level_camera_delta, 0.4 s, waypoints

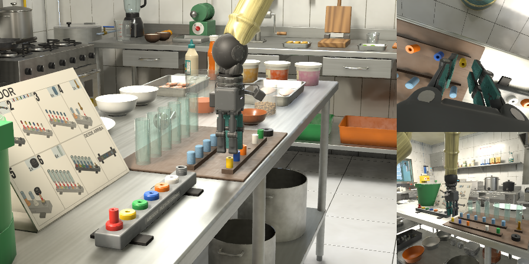R 76 427 1594, 1 100 0, -33 0 -94, 34. Base. Camera 1388, 0 24 97, 100 1 0

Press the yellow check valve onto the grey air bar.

R500516500500500500500 B500500500
